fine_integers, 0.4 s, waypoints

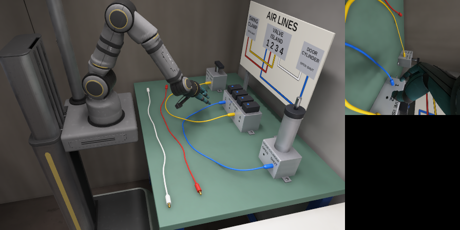R 500 9 96, 72 -9 -69, 20 98 8, 18, tips 13 18 104, 13 60 105, 6 36 62. Base. Camera 154 -848 655, 17 80 -58, 98 -21 0
50012,920,9563,2782,23129,-102,1753,1290,1825,10449,1294,6038,10530,569,3637,6241,0,0,0

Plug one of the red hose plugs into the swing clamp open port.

47766,6365,10393,7625,24786,2339,1758,1294,1836,10450,1270,6035,10516,568,3641,6177,-1,-1,0
